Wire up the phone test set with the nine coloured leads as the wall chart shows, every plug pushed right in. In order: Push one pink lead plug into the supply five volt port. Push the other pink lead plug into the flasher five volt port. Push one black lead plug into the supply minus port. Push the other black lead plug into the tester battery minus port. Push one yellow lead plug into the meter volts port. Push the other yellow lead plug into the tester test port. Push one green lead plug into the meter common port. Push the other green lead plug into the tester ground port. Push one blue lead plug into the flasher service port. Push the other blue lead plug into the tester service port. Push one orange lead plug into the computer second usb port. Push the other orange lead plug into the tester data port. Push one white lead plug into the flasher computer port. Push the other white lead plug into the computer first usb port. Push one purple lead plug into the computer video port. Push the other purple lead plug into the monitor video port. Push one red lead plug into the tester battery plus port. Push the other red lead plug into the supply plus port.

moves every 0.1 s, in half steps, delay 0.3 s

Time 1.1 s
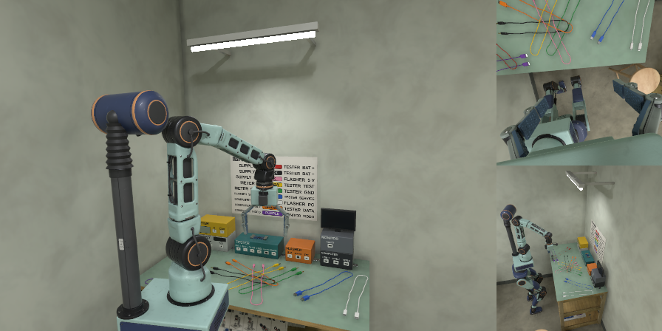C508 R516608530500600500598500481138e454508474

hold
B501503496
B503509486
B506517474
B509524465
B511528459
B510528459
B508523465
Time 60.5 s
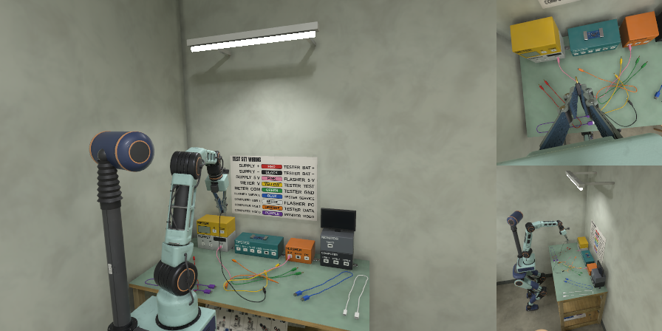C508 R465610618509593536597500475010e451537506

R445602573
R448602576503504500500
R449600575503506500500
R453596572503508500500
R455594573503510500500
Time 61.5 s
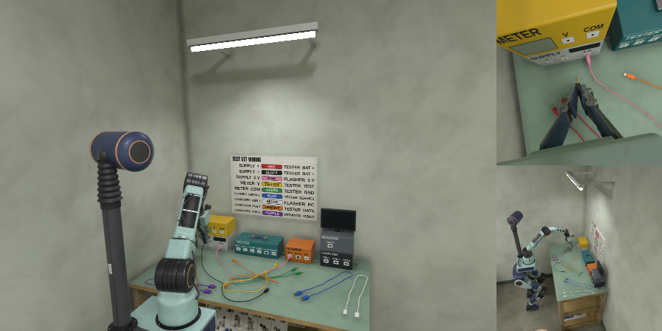C508 R436665656511593534595500468010e446566553

R518516542
R512504526
hold
hold
R501498502
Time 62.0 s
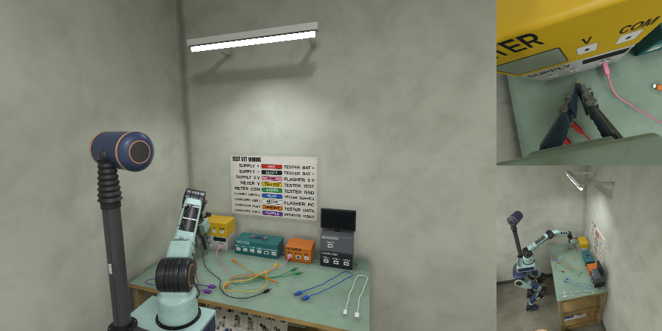C508 R435678672513593535593501464010e443585566

hold
hold
hold
R502500503498500501500
R502500506
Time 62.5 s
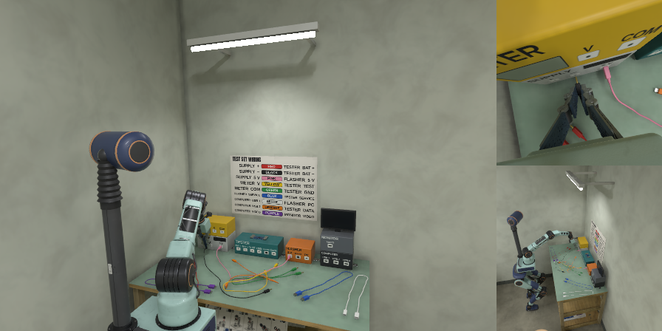C508 R436678673513593535593501463010e442585566

R502500506
R501500504
R501500504
R501502504
R501500504
R502500503
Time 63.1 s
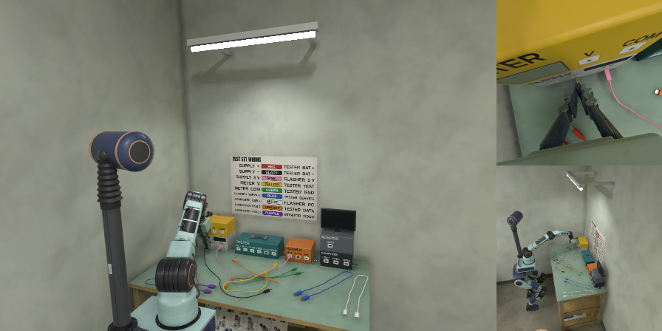C508 R436678674512593535593501463010e443587567

R504498505
R504498505
hold
R502498503
hold
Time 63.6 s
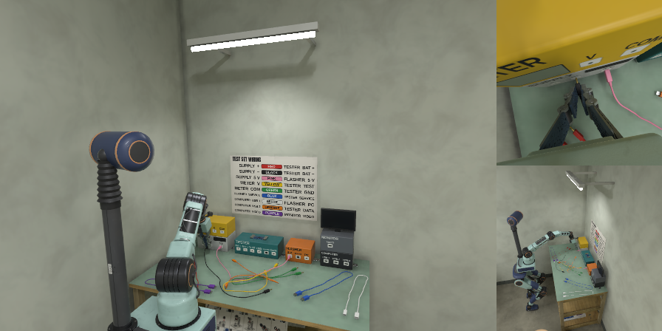C508 R437678675512593534593501464010e443589567

hold
R504498505
R505498509
R505498514
R507498515
R505498514
R507498515
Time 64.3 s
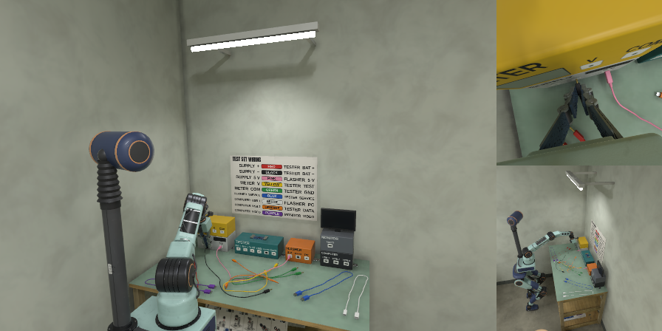C508 R437678675512593534593501463010e443590568

R508498517
R509498521
R510498523
R509498521
R510498523
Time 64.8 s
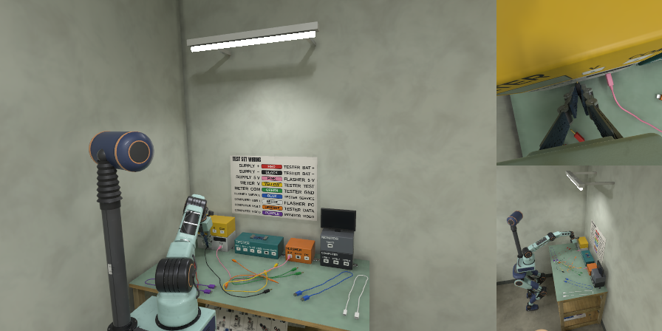C508 R438678678512594533593501463010e442594570

hold
R508500519
R507500515
R506498511
R503498508
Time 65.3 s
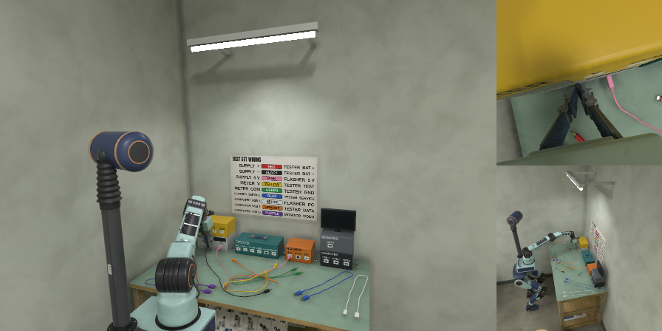C508 R438678678512594532593501463010e442596570

R502498503
R501498502
R501498502502500499500
hold
hold
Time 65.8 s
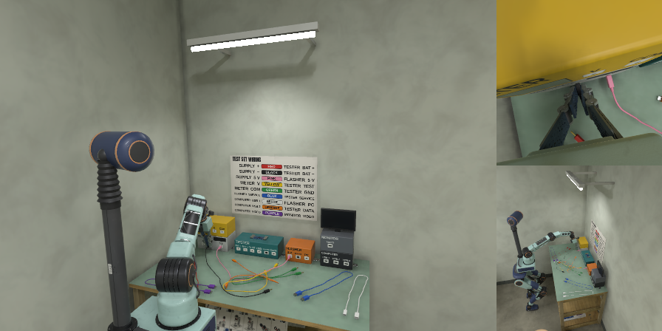C508 R438679678512593534593501463010e442593569

R501498502502500499510
hold
R500500500500500500500
hold
R497492492
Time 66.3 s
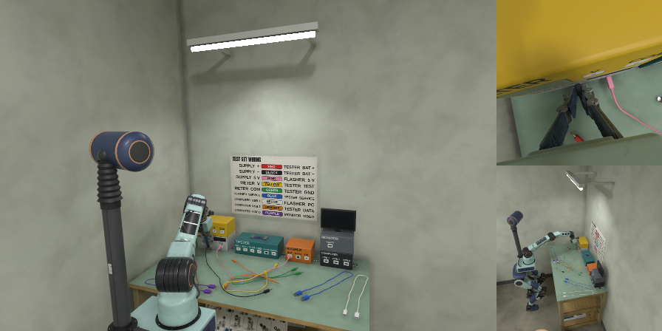C508 R438678678513593535593501463020e442593569

R494472482
R501454459500502500500
R520450431498508501500
R544460410496512501500e535404440
R565480401494516502500
